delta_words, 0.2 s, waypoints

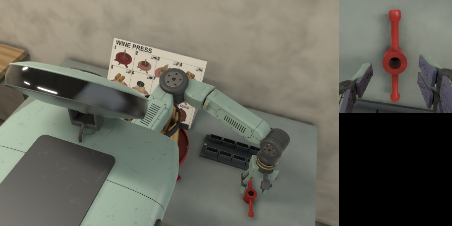R 353 984 604, -1 100 -1, -99 0 14, 64. Base. Camera 1068, 4 72 69, 100 -6 0

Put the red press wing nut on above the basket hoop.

R right 1 down 25 away 2 tipaway 0
